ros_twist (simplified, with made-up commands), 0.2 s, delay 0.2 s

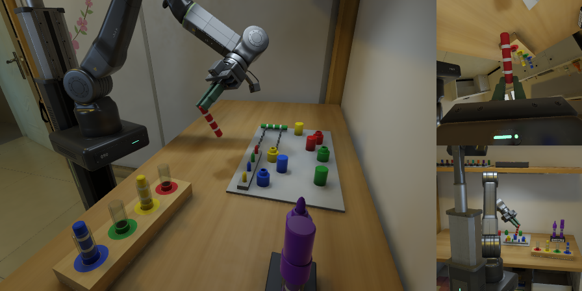R 548 41 200, -19 -79 -58, 91 -36 21, 16. Base. Camera 934 -409 370, -55 71 -44, 81 59 -5

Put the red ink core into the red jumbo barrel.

twist: {linear: {x: -0.001, y: -0.173, z: 0.043}, angular: {x: -0.45, y: 0.37, z: 0.33}}
gripper: {position: 0.010}
cmd_vel: {linear: {x: 0.000, y: 0.000}, angular: {z: 0.00}}
